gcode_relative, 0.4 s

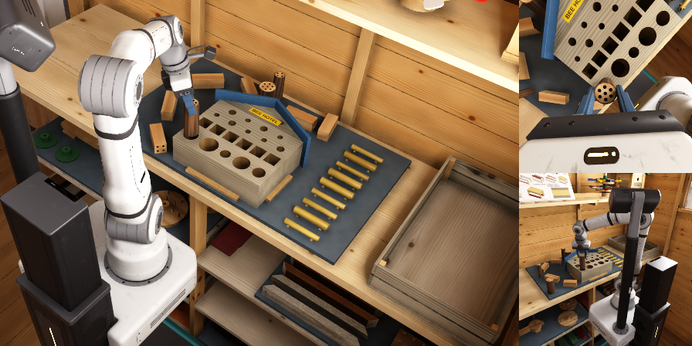R 379 103 1085, 19 -18 -96, -70 -72 0, 39. Base. Camera -523 -658 2049, 60 36 -71, 58 -81 9

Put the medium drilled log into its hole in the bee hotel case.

G91 G1 X0.3 Y0.0 Z-12.9 A0.0 B0.0 C0.0 S0.0
